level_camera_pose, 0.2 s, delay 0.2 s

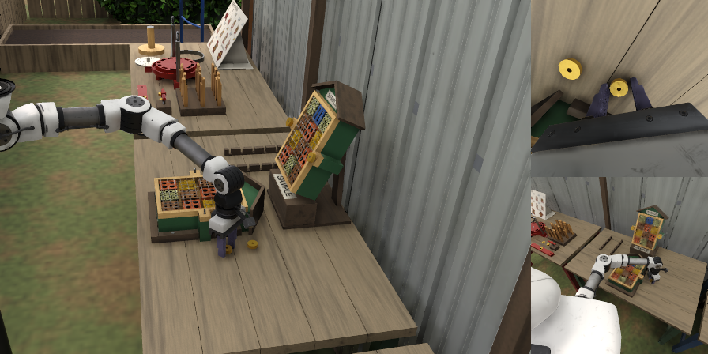R -53 955 1222, 0 100 0, -52 0 -85, 38. Base. Camera 1730, 3 51 86, 100 -6 0
R487739555500600500448500415038 B500500500

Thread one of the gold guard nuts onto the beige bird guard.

R487739555500600500448500415019
